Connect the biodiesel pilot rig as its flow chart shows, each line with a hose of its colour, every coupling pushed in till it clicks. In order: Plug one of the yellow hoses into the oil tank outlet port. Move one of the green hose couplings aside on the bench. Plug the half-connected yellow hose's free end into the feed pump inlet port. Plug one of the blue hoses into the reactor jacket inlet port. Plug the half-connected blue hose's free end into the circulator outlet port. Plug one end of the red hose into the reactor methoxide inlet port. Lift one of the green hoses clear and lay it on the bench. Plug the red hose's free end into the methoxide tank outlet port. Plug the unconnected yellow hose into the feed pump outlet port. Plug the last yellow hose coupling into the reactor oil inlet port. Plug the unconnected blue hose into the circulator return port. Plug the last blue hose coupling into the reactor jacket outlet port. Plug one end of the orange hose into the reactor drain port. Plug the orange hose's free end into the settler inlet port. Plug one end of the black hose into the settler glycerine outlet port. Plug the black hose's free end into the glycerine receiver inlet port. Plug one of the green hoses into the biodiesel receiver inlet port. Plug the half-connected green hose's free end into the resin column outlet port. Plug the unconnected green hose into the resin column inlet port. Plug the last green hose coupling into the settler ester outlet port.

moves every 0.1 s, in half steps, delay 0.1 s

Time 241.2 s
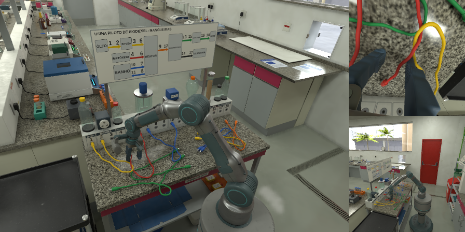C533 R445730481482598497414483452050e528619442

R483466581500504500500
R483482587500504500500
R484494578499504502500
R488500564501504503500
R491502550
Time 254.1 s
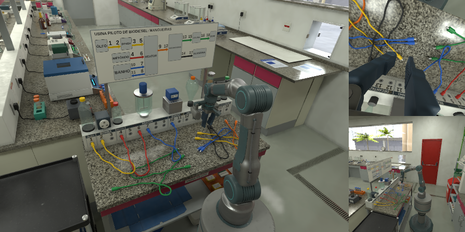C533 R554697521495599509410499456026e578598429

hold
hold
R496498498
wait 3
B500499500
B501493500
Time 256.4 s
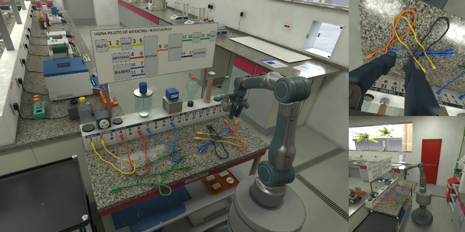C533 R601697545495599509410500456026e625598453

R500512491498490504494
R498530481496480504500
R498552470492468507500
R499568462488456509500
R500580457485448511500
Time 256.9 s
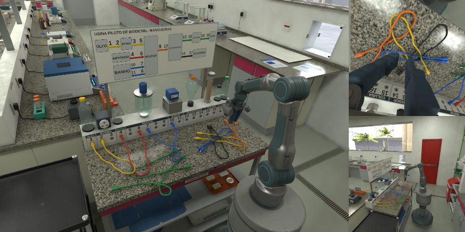C533 R600705541490599504419494441020e625599455

R500582456484446510500
R500578458484450507500
R500572462487456506500
R501568473491470504500
R501562481494482501500
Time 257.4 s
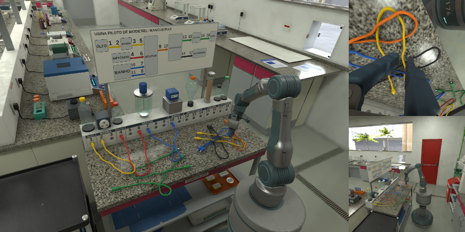C533 R600725531485598485453479414020e624602467

R502554490497490499500
R500544496500496500500
R501534497
R501524497
R501512497
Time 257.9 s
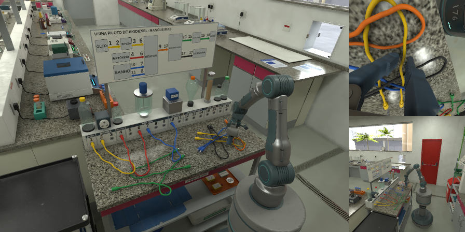C533 R600738530486597482458478412020e622606476

hold
hold
hold
R502498504500500500480
R502500505
R502500505
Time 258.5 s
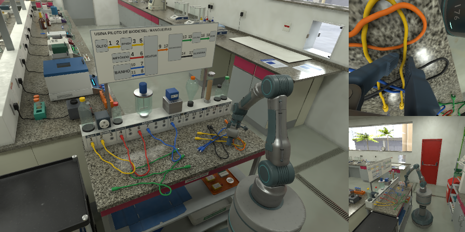C533 R600739530486597482458478412020e622607478

hold
hold
hold
hold
hold
R505478496502502499500
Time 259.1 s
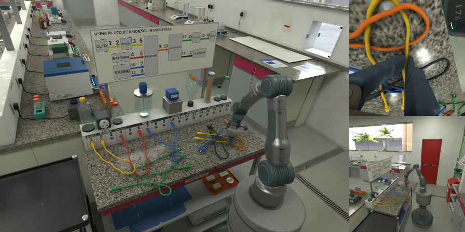C533 R601739531486597482458478412005e622607479

R507456497504502498500
R512438497505502497500
R513434499507502497500
R513430498507504497500
R513428498505504497500
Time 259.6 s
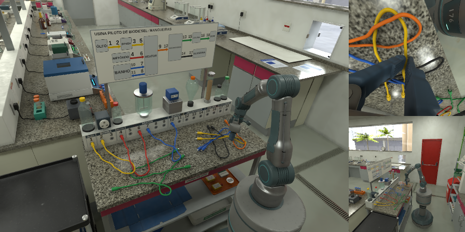C533 R603727530487598487456483412005e624603469

R514428502506504499500
R515430504506504499500
R516430505507504501500
R515428508505504502500
R516424509506504503500
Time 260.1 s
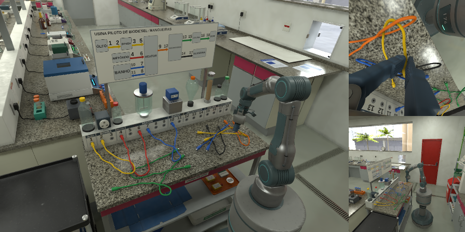C533 R607709531487599493452488413005e627599455

R518420513506506503500
R519412514508506502500
R520410514509506504500
R520408514509506504500
R518408515508506505500
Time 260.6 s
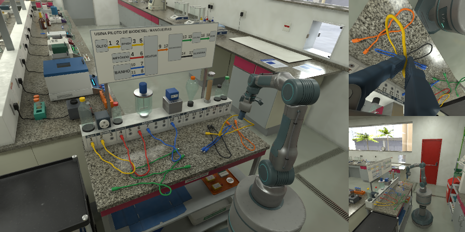C533 R612688535484599501448492415005e629597445

R517408516508506505500
R515408517509506506500
R513406513509504506500
R510406512509504506500
R505406511510506508500
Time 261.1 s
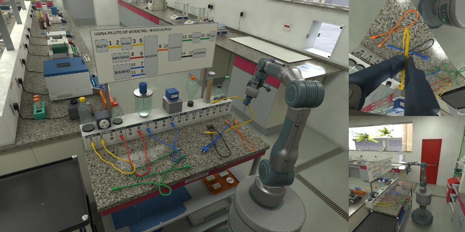C533 R616664539479597509445495417005e630596440

R503404512510506508500
R501404512510504508500
R498404511510504510500
R495404511511506512500
R497402510511506512500
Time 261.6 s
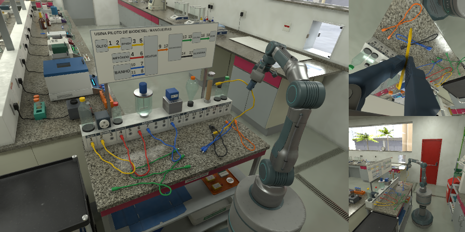C533 R616640543472594518441498419005e630596438

R496400511510504510500
R496404511510504510500
R496416511510504510500
R498430507509504508500
R498448504505502506500
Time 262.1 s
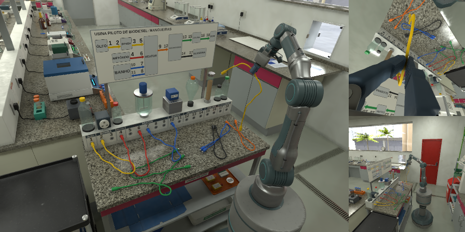C533 R615616545466590527438500422005e631597442

R497464502504500505500
R497480500
hold
hold
hold
